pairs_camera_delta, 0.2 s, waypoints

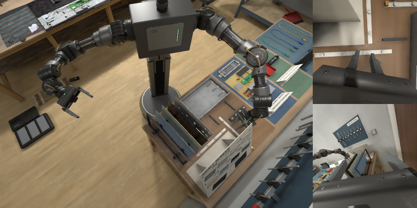R -366 9 784, 86 48 -19, -51 85 -14, 110. L 545 150 1074, -31 55 78, -41 -81 41, 32. Base. Camera 1121, -3 -44 -90

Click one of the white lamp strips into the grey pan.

R: position x=+0 y=+0 z=+0 | L: position x=+0 y=+1 z=+2 rotation rx=+0.0 ry=+0.0 rz=-0.1 grip=-3 | base forward=+0 left=+0 turn_left=+0.0
